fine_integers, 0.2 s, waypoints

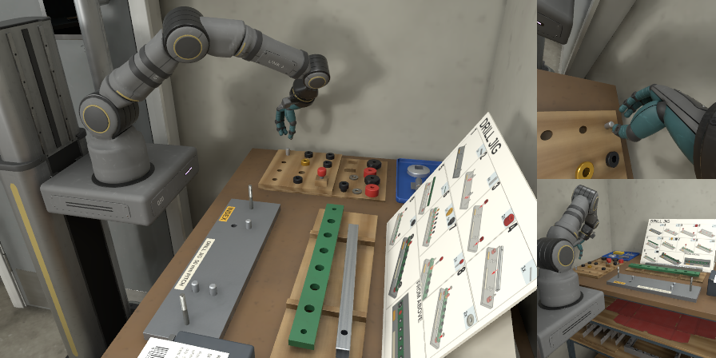R 412 260 87, -1 -1 -100, -72 69 0, 22, tips 13 22 104, 20 57 105, 6 57 105. Base. Camera 666 -793 534, -25 84 -48, 96 26 -4
41243,25985,8722,12252,-28814,103,2225,1271,2181,10400,1982,5672,10490,555,5660,10492,0,0,0

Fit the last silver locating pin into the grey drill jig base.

41200,27290,6340,12767,-28658,22,2246,1289,2115,10425,1978,5666,10492,554,5690,10493,-9,5,1
